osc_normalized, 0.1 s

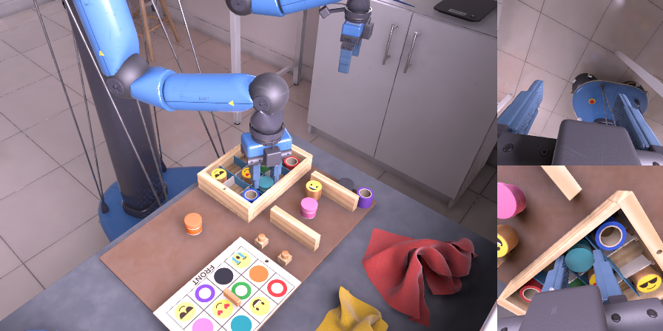R 443 -200 812, -1 0 -100, -72 -69 1, 35. L 481 300 855, 0 0 -100, 0 -100 0, 94. Base. Camera 702 -821 1490, -31 65 -69, 90 43 0

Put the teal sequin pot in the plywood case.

[0.000, 0.000, 0.000, 0.000, 0.000, 0.000, 0.20, 0.000, 0.000, 0.000, 0.000, 0.000, 0.000, -1.00, 0.000, 0.000, 0.000]
